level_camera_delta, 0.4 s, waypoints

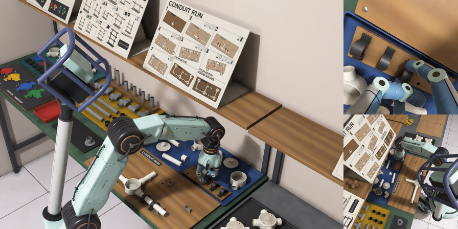R 150 1247 1292, 0 100 1, -69 -1 73, 29, tips 0 27 108, 18 7 150, -19 8 150. Base. Camera 1294, 0 58 81, 100 0 0

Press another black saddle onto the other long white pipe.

R488481501507500493485t500500500i487497495m514497495 B500500500
